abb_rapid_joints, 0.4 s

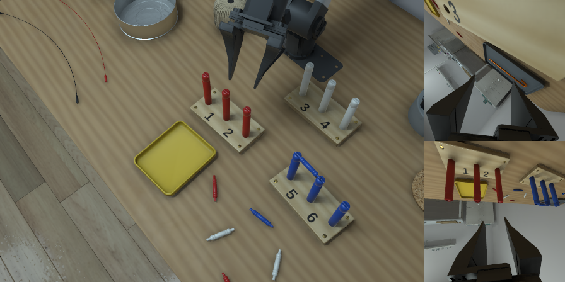R joints 12 -48 139 39 81 -13, 281 -237 952, 72 31 -63, -46 89 -8, 40. L joints -26 -4 124 34 43 -8, 372 315 903, 58 -54 -61, 11 80 -59, 75. Camera 550 40 1457, -27 -39 -88, -76 64 -5
T_ROB_R: MoveAbsJ [12.0,-48.2,138.5,39.1,81.2,-13.4], vmax, fine, tool0;
T_ROB_R: g_MoveTo 40.0;
T_ROB_L: MoveAbsJ [-25.5,-4.1,124.5,33.7,42.7,-8.0], vmax, fine, tool0;
T_ROB_L: g_MoveTo 75.0;

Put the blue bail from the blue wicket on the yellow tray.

T_ROB_R: MoveAbsJ [42.0,-40.9,135.3,37.3,91.5,-28.2], vmax, fine, tool0;
